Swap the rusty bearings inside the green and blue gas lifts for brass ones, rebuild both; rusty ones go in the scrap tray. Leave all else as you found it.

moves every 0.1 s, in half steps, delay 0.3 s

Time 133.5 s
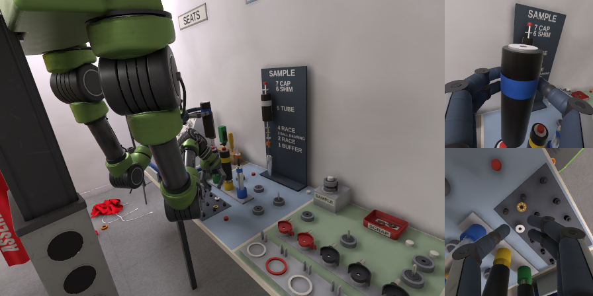C520 R475629477500600500400500500024t500479645i512520647m488520647e461591393 L474554529597500524524500403041t500530645i512471645m488471646e392595460

hold
hold
hold
R500514498t500504500i500496500m500496500
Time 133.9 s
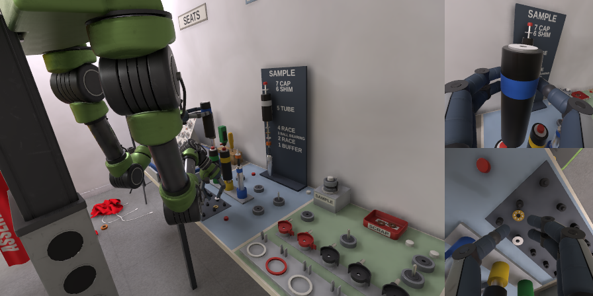C520 R473637476500600500400500502024t500479645i512520647m488520647e460592391 L474554529597500524524500403041t500530645i512471645m488471646e392595460

R502530498t500503499i500498499m500497499
R502546498t500503500i500497500m500497500
R502550498t500503499i500497499m500497499
R500546498t500501500i500499500m500499500
R501536496t500503499i500498499m500497499
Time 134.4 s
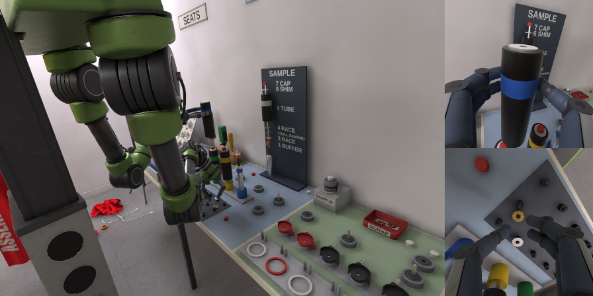C520 R473640477500600500400500502020t500481645i512518646m488518647e460592391 L474554529597500524524500403041t500530645i512471645m488471646e392595460

R501522496t500499501i500501501m500501501
Rt500499501i500500501
hold
R500500498
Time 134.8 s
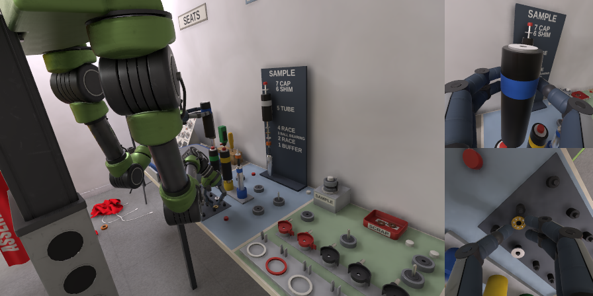C520 R474647477500600500400500502016t500483645i512516646m488516646e460592391 L474554529597500524524500403041t500530645i512471645m488471646e392595460

hold
hold
Rt500505500i500494500m500494500
R498498498
Rt500506500i500494500m500494500
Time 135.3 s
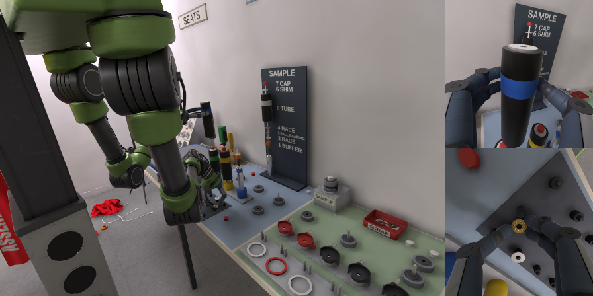C520 R474649477500600500400500502017t500482646i512516647m488517647e460592390 L474554529597500524524500403041t500530645i512471645m488471646e392595460

Rt500501500i500494500m500493500
Ri500494499m500493499
Ri500493499m500493499
Rt500506498i500496498m500496498
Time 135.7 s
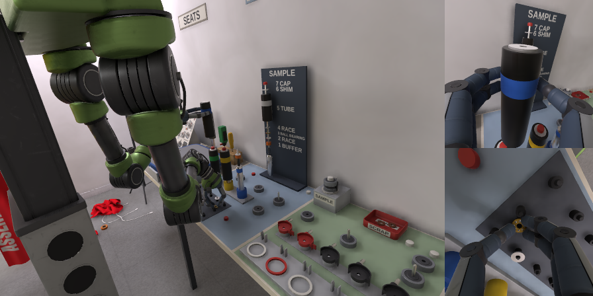C520 R474649477500600500400500502007t500487646i512511647m488511647e460592391 L474554529597500524524500403041t500530645i512471645m488471646e392595460

Rt500510497i500494497m500494497
Rt500514495i500492496m500492496
hold
hold
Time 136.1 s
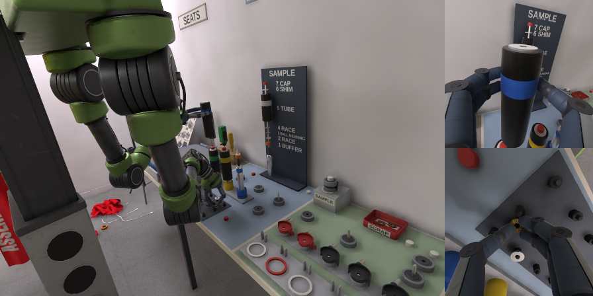C520 R474649477500600500400500502004t500487646i512509647m488508647e460592391 L474554529597500524524500403041t500530645i512471645m488471646e392595460

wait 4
R498496498
R498490498
R498480498
R500468498t500509496i500493497m500493497
R501454496
R501454496
hold
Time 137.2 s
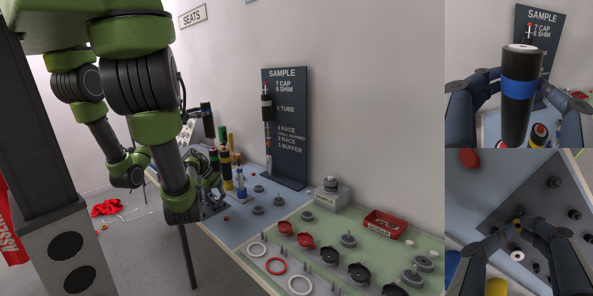C520 R474648477500600500400500502004t500488646i512509647m488509647e460592391 L474554529597500524524500403041t500530645i512471645m488471646e392595460

hold
hold
hold
hold
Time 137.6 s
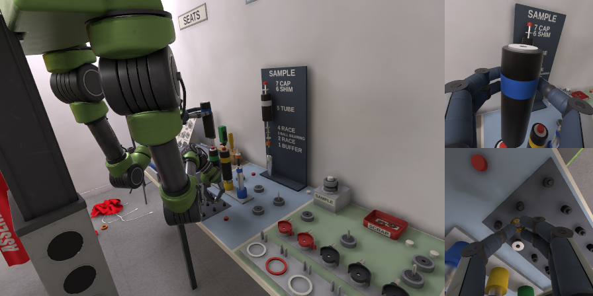C520 R474641477500600500400500502004t500488646i512509647m488509647e460592391 L474554529597500524524500403041t500530645i512471645m488471646e392595460

R505480495
R512460490500498500500
R527430487500490500500
R538408485500482500500
R549390487500472500500
